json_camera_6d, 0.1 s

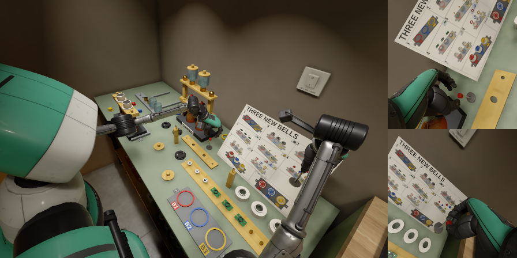R 326 110 505, -4 78 62, 76 -38 53, 5, tips 15 35 124, 24 56 126, 6 54 126, -10 43 56, -22 42 51. L 92 31 909, -6 66 75, -99 4 -12, 29, tips 15 -25 124, 23 -68 125, 6 -69 125, -10 -40 66, -21 -39 60. Base. Camera 1443, 4 -78 -62
{"right": {"position": [0.326, 0.110, 0.505], "rotation": [-0.652, -0.492, 0.577, 0.757, -0.381, 0.531], "gripper": 0.005, "thumb": [0.015, 0.035, 0.124], "index": [0.024, 0.056, 0.126], "middle": [0.006, 0.054, 0.126], "ring": [-0.010, 0.043, 0.056], "little": [-0.022, 0.042, 0.051]}, "left": {"position": [0.092, 0.031, 0.909], "rotation": [0.106, 0.751, -0.651, -0.993, 0.039, -0.115], "gripper": 0.029, "thumb": [0.015, -0.025, 0.124], "index": [0.023, -0.068, 0.125], "middle": [0.006, -0.069, 0.125], "ring": [-0.010, -0.040, 0.066], "little": [-0.021, -0.039, 0.060]}, "base": [0.000, 0.000, 0.000]}

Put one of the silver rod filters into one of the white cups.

{"right": {"position": [0.326, 0.110, 0.505], "rotation": [-0.652, -0.492, 0.577, 0.757, -0.381, 0.531], "gripper": 0.000, "thumb": [0.016, 0.044, 0.122], "index": [0.022, 0.049, 0.123], "middle": [0.006, 0.051, 0.125], "ring": [-0.010, 0.043, 0.056], "little": [-0.021, 0.041, 0.051]}, "left": {"position": [0.091, 0.033, 0.911], "rotation": [0.106, 0.751, -0.651, -0.993, 0.040, -0.115], "gripper": 0.024, "thumb": [0.015, -0.028, 0.124], "index": [0.023, -0.065, 0.125], "middle": [0.006, -0.065, 0.125], "ring": [-0.010, -0.040, 0.067], "little": [-0.021, -0.039, 0.059]}, "base": [0.000, 0.000, 0.000]}
